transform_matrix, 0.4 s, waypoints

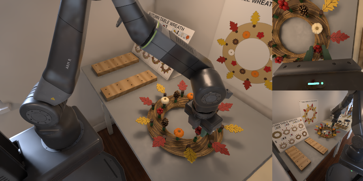R 453 -377 106, 17 -3 -98, -15 -99 0, 29. Base. Camera 72 -503 618, 46 58 -67, 77 -64 -3
matrix: 0.973 -0.153 0.171 0.453 -0.151 -0.988 -0.027 -0.377 0.174 0.000 -0.985 0.106; gripper: 0.029
base: 0.000 0.000 0.000

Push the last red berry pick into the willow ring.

matrix: 0.973 -0.153 0.172 0.453 -0.151 -0.988 -0.027 -0.376 0.174 0.000 -0.985 0.103; gripper: 0.000
